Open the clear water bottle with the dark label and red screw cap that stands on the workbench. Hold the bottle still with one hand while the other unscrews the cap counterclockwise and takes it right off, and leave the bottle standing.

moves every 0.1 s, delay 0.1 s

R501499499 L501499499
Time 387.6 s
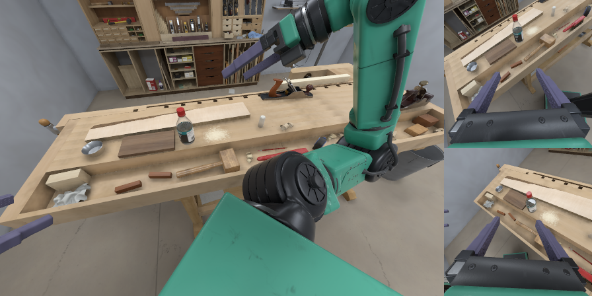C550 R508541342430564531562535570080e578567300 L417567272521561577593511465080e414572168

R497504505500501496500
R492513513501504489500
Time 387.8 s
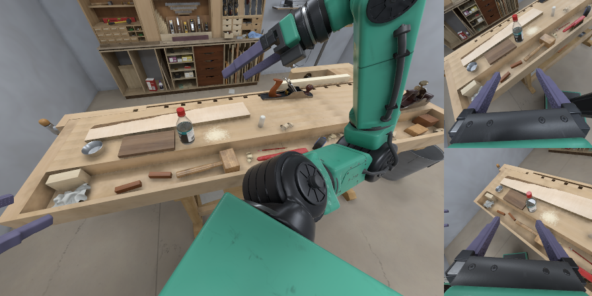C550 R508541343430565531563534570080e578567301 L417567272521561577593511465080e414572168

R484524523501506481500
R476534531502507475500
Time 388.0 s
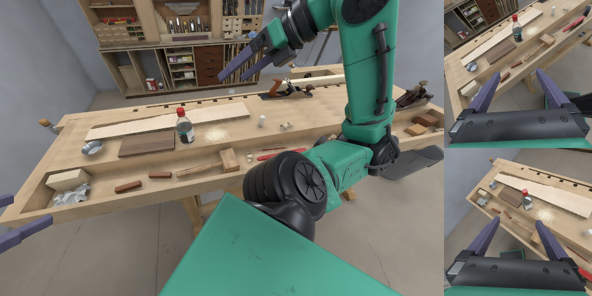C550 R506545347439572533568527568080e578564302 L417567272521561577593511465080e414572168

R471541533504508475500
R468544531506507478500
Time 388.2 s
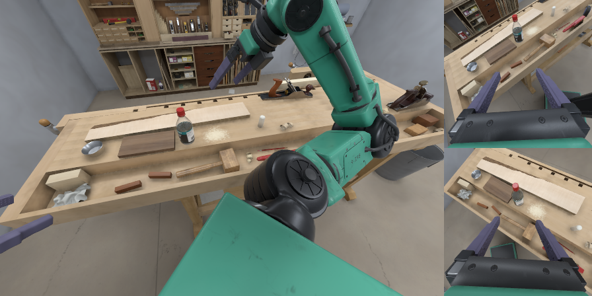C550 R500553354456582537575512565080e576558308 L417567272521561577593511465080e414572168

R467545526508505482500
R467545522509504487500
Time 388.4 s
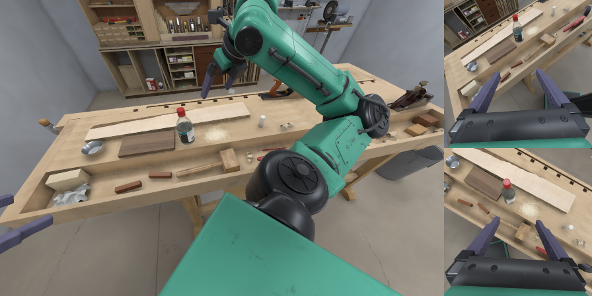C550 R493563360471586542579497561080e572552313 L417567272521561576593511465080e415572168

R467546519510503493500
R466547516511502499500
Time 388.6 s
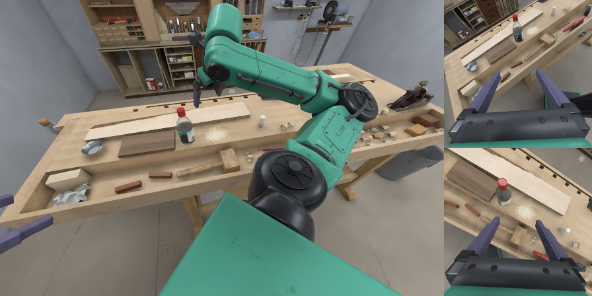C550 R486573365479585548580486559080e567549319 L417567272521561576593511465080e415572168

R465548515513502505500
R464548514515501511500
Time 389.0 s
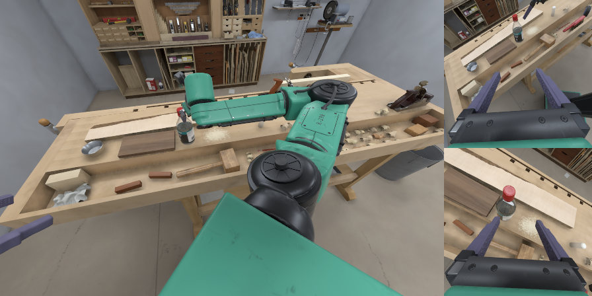C550 R471594372474573564583483553080e561550325 L418567272521561576593511465080e415572168

R480532505513499522500
R488522502509499518500
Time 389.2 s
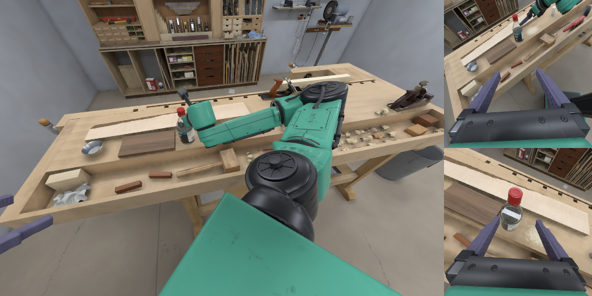C550 R465603374464561571585491552080e560551326 L418567272521561576593511465080e415572168

R494512500505499512500
hold
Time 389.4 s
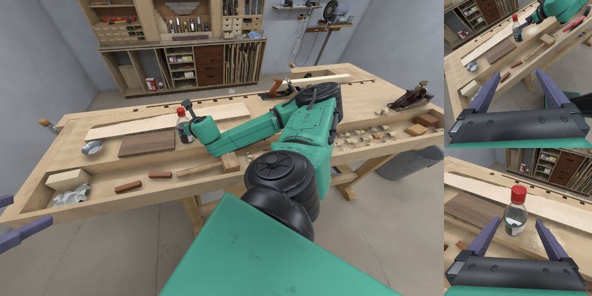C550 R463607374457552574586498552080e558552326 L418567272521561576593511465080e415572168

R500500499501500501500
hold
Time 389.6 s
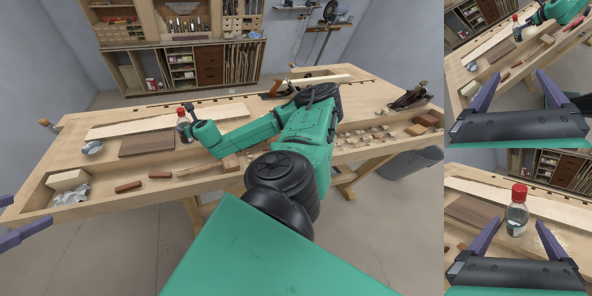C550 R462607374455550574585500552080e558552326 L417567272521561576593511465080e415572168

hold
R498504504
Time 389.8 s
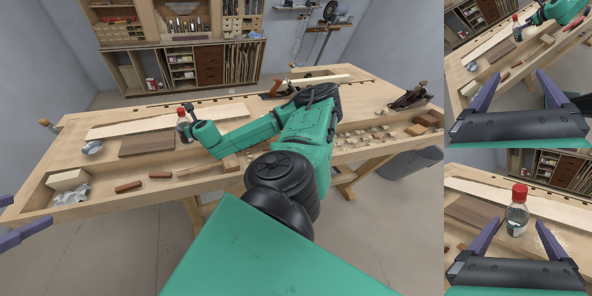C550 R462607374455550574586500552080e558553327 L417567272521561576593511465080e415572168

R494512509
R490520515
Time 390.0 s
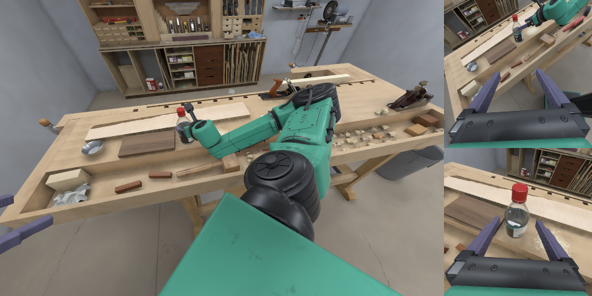C550 R461609376455550574586500552080e557553327 L417567272521561577593511465080e415572168

R487524520500500501500
R486525521
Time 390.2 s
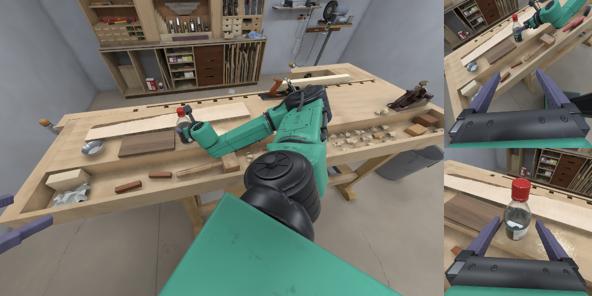C550 R459614380455550574586500552080e554555329 L417567272521561577593511465080e415572168

R488523518
R492518514
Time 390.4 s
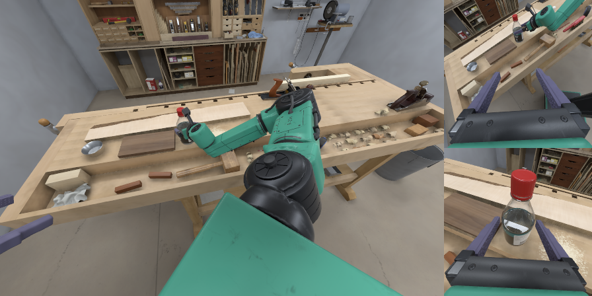C550 R456620384455550574586500552080e550559331 L417567272521561576593511465080e415572167

R495512509
R497506505
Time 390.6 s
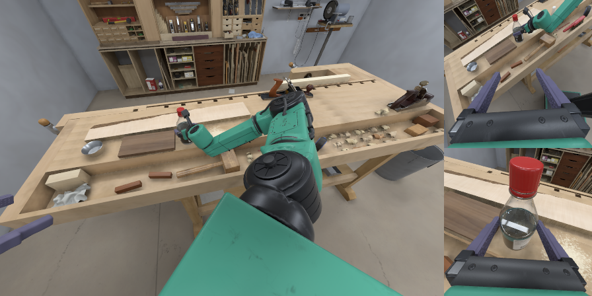C550 R454623387455550574586500552080e547561332 L418567272521561576593511465080e415572167

R499503502500500500460
R499501501500500500460
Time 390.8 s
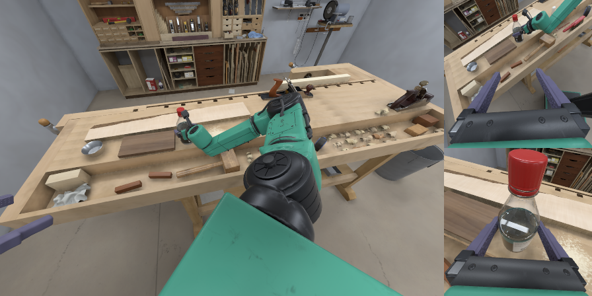C550 R453625388455550574586500552080e545562332 L418567272521561577593511465080e415572168

R500500500500500500460
R500501500500500500490
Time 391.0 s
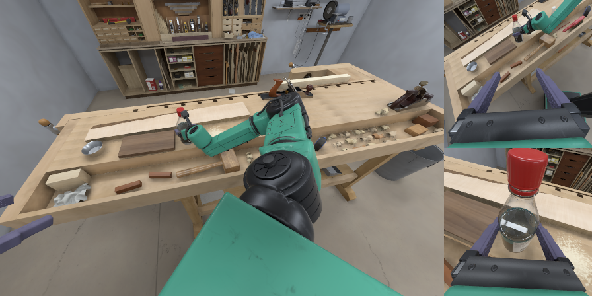C550 R453625389455550574586500552072e545562333 L418567272521561577593511465080e415572168

R500501500500500500490
R500501500500500500490
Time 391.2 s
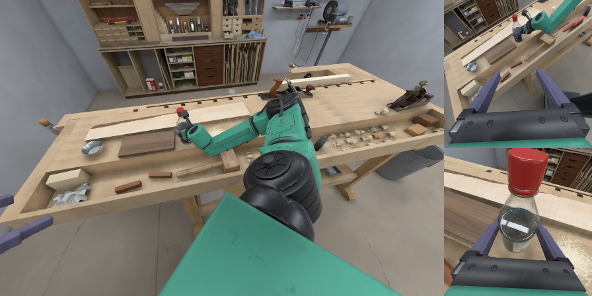C550 R453625389455550574586500552072e545562333 L417567272521561577593511465080e415572168

hold
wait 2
R499494499 L505500512499505508478
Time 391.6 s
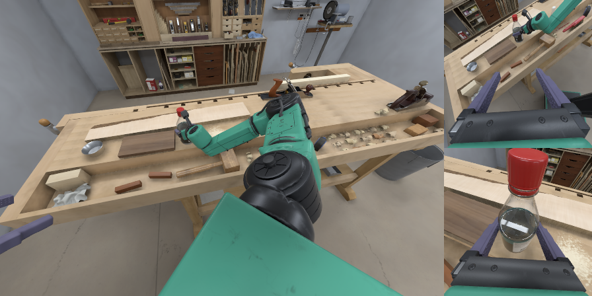C550 R453625389455550574586500552071e544563333 L417567272521561577593511465080e414572168

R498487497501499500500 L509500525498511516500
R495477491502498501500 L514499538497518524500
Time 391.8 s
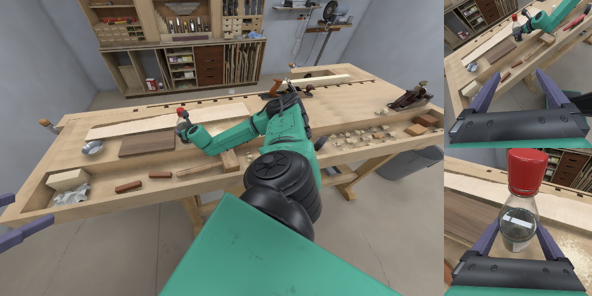C550 R453625388455550574586500552071e545562333 L418567274521562576592515463080e414572171

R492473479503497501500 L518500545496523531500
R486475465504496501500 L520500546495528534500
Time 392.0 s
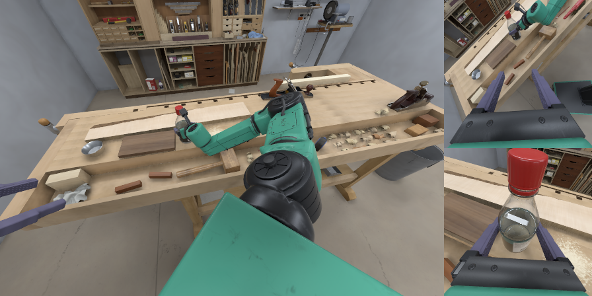C550 R452621386454549574585500553072e547561332 L421567282519567571582528451058e411570180

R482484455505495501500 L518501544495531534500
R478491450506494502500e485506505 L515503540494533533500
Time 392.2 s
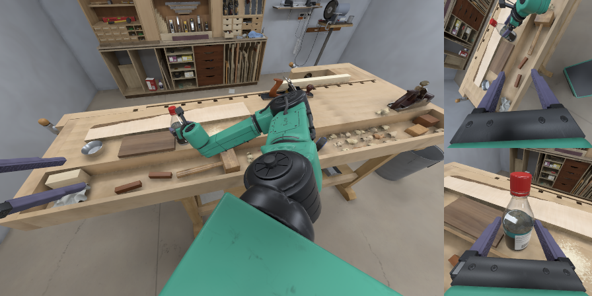C550 R449615380452547574583499555073e547561332 L425568292516574565561544435058e409564194

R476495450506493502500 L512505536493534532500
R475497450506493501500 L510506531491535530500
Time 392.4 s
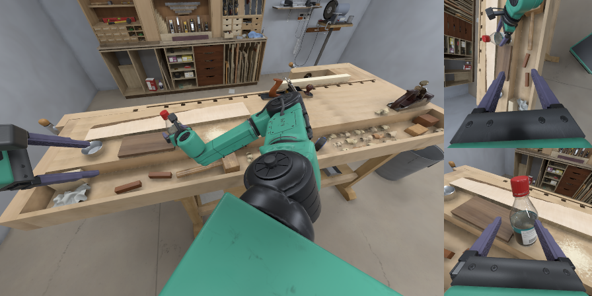C550 R444613369448543574581497559073e544562333 L428568301512581558531552421058e409558207

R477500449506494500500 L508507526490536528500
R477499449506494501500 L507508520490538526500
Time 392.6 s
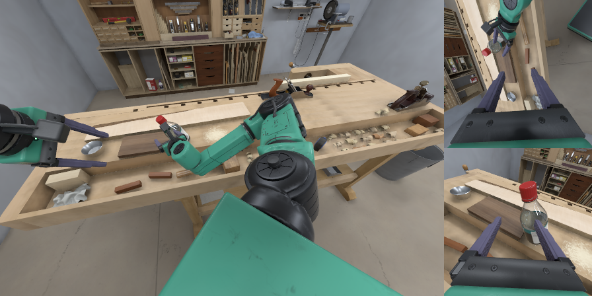C550 R439613359444539573578495563073e539564334 L430570309507587549498549413058e413552217

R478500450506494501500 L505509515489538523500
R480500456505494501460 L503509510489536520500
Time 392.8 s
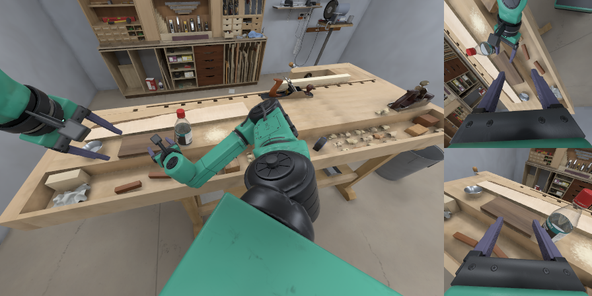C550 R434613348440536572575493566062e533569334 L432572313502591540465538415058e418547225

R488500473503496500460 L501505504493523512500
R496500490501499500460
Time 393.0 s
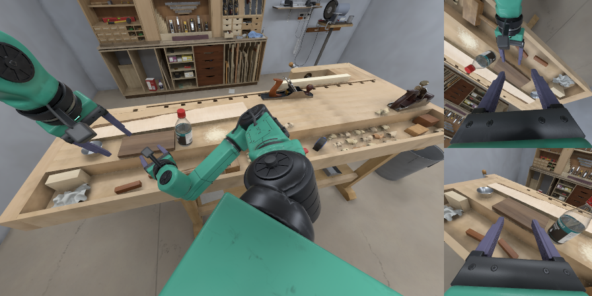C550 R430613338437532571572491568062e526573334 L432574316498595532438524425058e423544231

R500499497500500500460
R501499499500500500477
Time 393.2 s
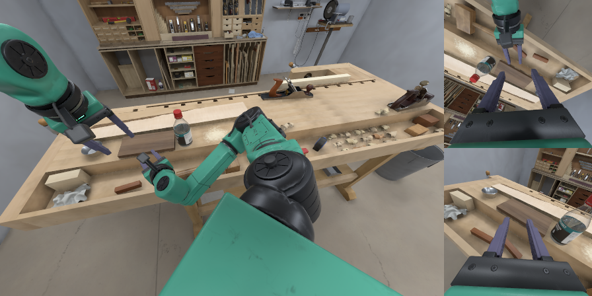C550 R429613336437532570572490569023e525574333 L432575317497595530432520430058e424543232

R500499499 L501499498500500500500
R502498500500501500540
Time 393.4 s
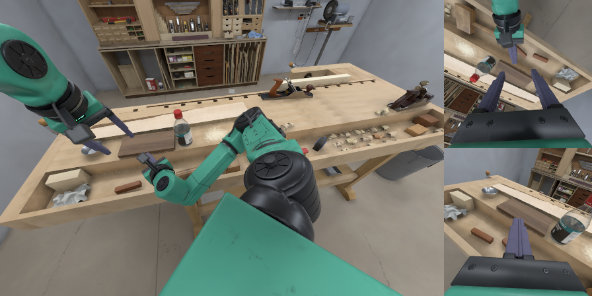C550 R429613336437532570572490569000e525574333 L432575317497595530432520430058e424543232

R511493507499502500540
R521488516497504500540
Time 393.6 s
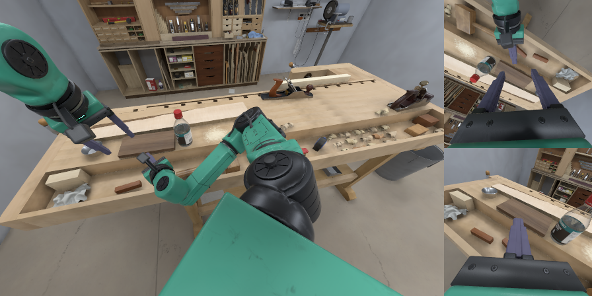C550 R429613336437532571572490569007e525574333 L432575317497595530432520430058e424543232

R532483525496506500540
R539481532495508499533 L501499498
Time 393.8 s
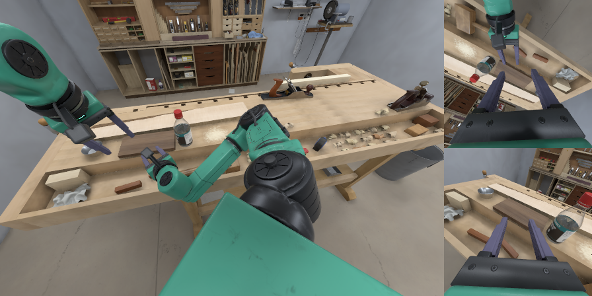C550 R433610340439534572574491567047e530571334 L432575317497595530432520430058e425543232

R541482536494511499500
R539486538493513499500
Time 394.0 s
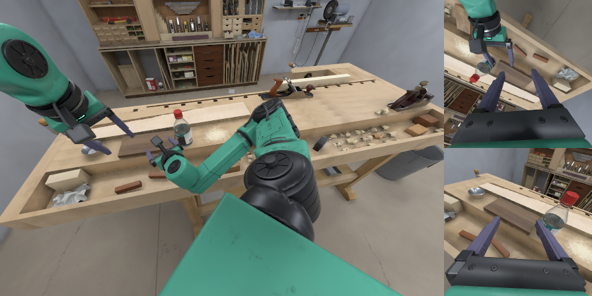C550 R441607347443537574577493563080e539566334 L432575317497595530432520430058e424543232

R534494538493515499500
R526502535492516499500
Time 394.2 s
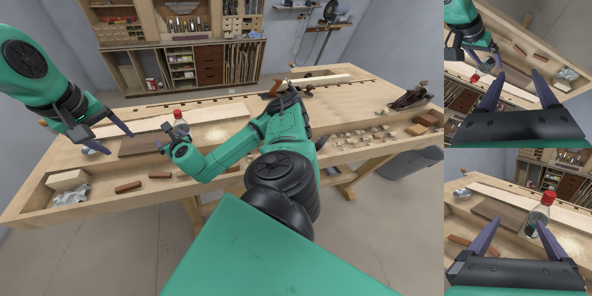C550 R450604356450541577583496556080e546561332 L432575317497595530432520430058e424543232

R515510527493514499500
R507512517496511500500
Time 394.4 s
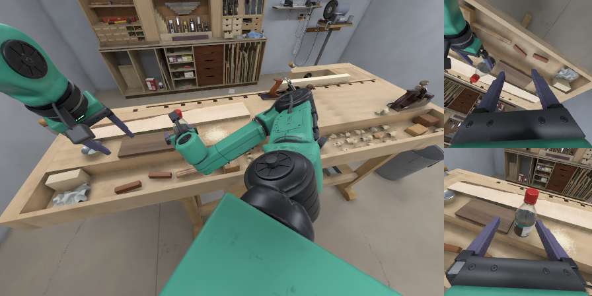C550 R455604364460546579589499546080e549558331 L432575317497595530432520430058e424543232

R502507507498506500500
hold
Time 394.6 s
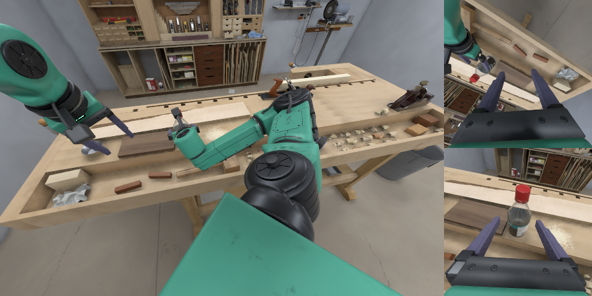C550 R457607368467549580592500538080e547559332 L432575317497595530432520430058e424543232

R501499498
hold
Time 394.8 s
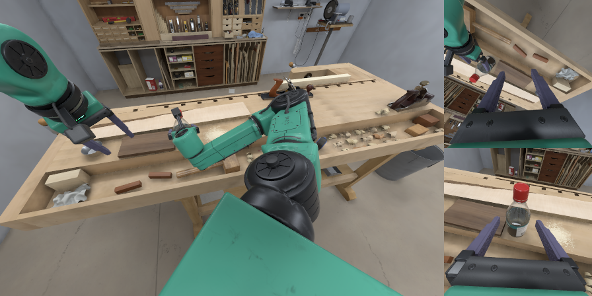C550 R457608368468550580593500537080e547560332 L432575317497595530432520430058e424543232

hold
hold
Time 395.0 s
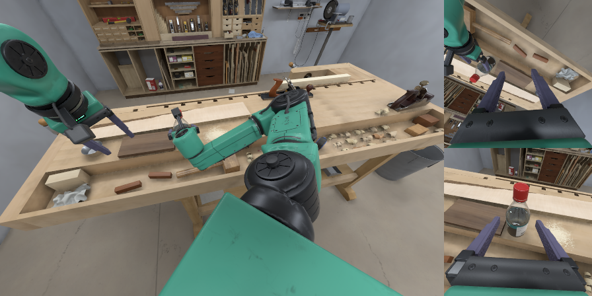C550 R457608369468550580593500537080e547560332 L432575317497595530432520430058e424543232

hold
R500498498
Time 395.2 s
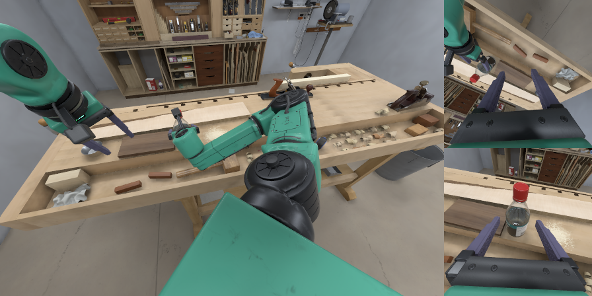C550 R457608369468550580593500537080e547560332 L432575317497595530432520430058e424543232

hold
hold
